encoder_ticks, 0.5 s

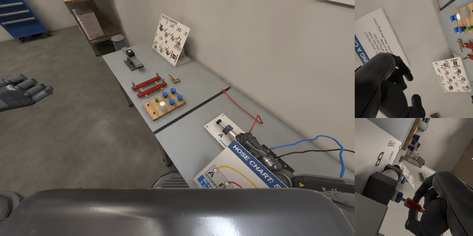R joints 23 84 -93 120 -91 -57 67, 326 -346 98, 93 -30 -21, 31 95 5, 2, tips 17 34 105, 18 57 108, 6 45 63, -10 43 55, -22 42 50. L joints 70 116 -80 114 2 40 7, 372 450 368, 96 -1 -27, 0 100 -5, 16, tips 17 -26 106, 17 -69 108, 6 -44 74, -10 -40 66, -21 -39 60. Torso joints 341. Base. Head 0 56. Camera 65 1 640, 55 0 -83, 0 -100 0
2311,3008,986,3409,1011,1398,2808,2,17,34,105,18,57,108,6,45,63,-10,43,55,-22,42,50,2847,3372,1136,3343,2067,2504,2130,16,17,-26,106,17,-69,108,6,-44,74,-10,-40,66,-21,-39,60,341,0,0,2048,2047,2684

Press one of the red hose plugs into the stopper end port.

2304,3004,982,3408,1008,1391,2804,0,20,53,94,23,37,93,6,45,63,-10,43,55,-22,42,50,2846,3373,1136,3343,2067,2504,2130,16,17,-25,106,17,-69,108,6,-44,74,-10,-40,65,-22,-40,59,340,0,0,2048,2047,2683
